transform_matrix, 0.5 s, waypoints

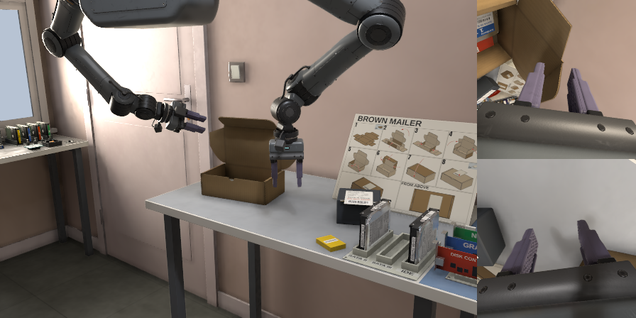R 242 -248 919, 4 0 -100, -40 91 -2, 58. L 410 155 1036, 72 -59 -37, 59 25 76, 35. Base. Camera -906 -747 1307, 84 48 -25, 49 -87 -3
right matrix: -0.914 -0.404 0.040 0.242 -0.405 0.914 -0.002 -0.248 -0.036 -0.018 -0.999 0.919; gripper: 0.058
left matrix: 0.357 0.595 0.720 0.410 0.768 0.252 -0.589 0.155 -0.531 0.763 -0.367 1.036; gripper: 0.035
base: 0.000 0.000 0.000

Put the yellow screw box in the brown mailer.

right matrix: -0.714 -0.698 0.057 0.156 -0.696 0.716 0.056 -0.380 -0.080 0.001 -0.997 0.912
left matrix: -0.058 0.734 0.677 0.434 0.698 0.515 -0.498 0.192 -0.714 0.444 -0.542 1.018
